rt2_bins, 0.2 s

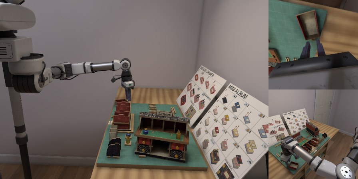R 715 340 59, 12 2 -99, -21 98 0, 22. Base. Camera 544 -921 506, 15 94 -29, 99 -15 3

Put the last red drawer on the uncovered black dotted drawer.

0 128 128 118 127 131 128 203 128 128 128
